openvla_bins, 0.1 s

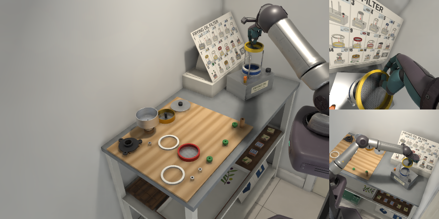R 479 -361 1521, 8 80 59, -9 -58 81, 0, tips 18 35 106, 19 53 107, 7 45 63, -10 43 56, -22 42 51. Base. Camera 1769, -8 -81 -59

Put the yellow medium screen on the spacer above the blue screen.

128 132 131 128 128 128 1 128 128 128 128 128 128 128 128 128 128 128 128 128 128 128 128 128 128
